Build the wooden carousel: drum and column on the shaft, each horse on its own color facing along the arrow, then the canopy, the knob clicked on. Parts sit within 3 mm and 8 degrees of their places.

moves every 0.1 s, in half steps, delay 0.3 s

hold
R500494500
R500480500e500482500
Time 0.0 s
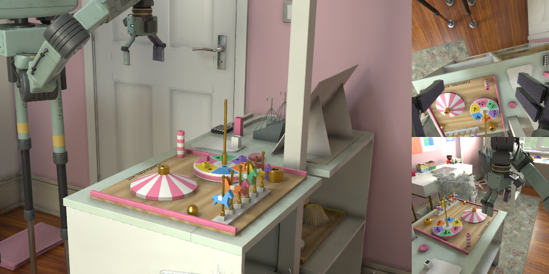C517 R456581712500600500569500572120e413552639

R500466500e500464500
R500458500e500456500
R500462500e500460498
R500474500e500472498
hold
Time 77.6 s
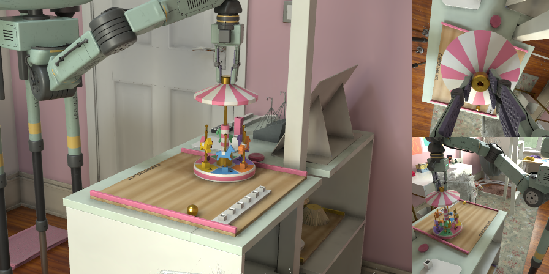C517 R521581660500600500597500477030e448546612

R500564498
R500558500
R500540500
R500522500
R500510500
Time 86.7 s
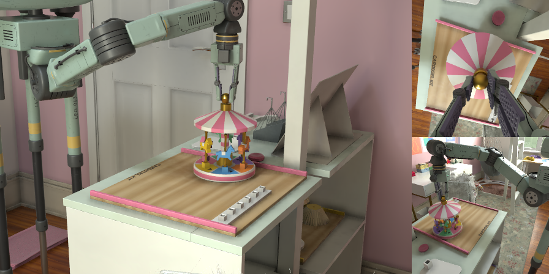C517 R521595660500600501597500476025e448552608

R500512500
R500518500
R500524500
R500530500
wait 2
R500528498
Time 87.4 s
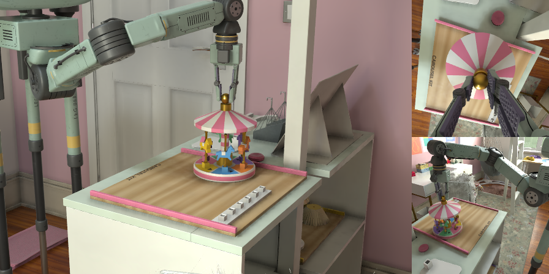C517 R521595660501600501597499476026e448552608

hold
R500526500
R500520500
R500512500
R500504500
R500496500
hold
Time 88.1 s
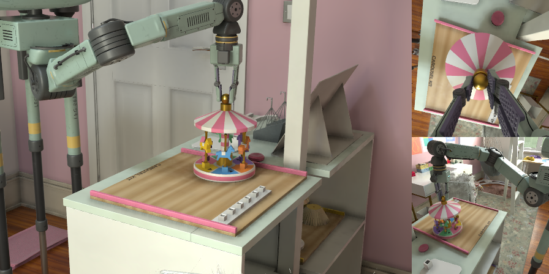C517 R521595660501600501597500476025e448552608

hold
R500498500500500500521
hold
hold
R500500500500500500540
R500488500500500500540
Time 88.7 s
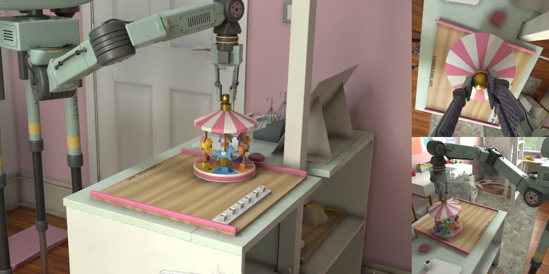C517 R521595660500600501597500476026e448552608

R500470498500500500533
R498448498
R495434495
R486438482
R475454465
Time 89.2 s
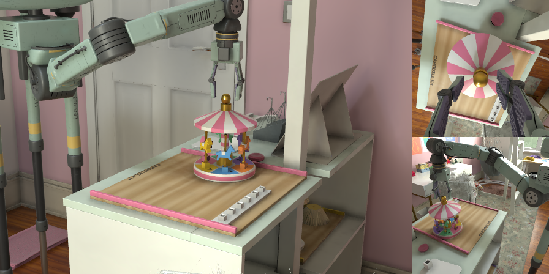C517 R521592659500600501597500476064e448551609

R461474444
R449484428
R444490420
R449492426
R461496444
